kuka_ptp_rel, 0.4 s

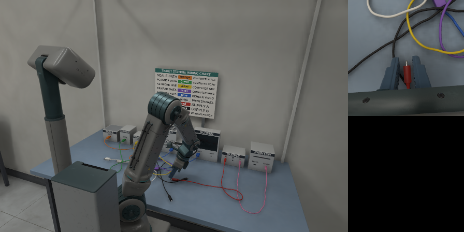R joints 56 16 39 127 16 51 -125, 397 -48 37, -5 41 -91, 99 10 0, 20. Torso joints 394. Base. Camera -502 -355 701, 89 30 -33, 33 -94 3

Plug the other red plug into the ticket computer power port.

PTP_REL {A1 0.03, A2 2.71, A3 -1.26, A4 -0.14, A5 -1.68, A6 -2.05, A7 -0.53}
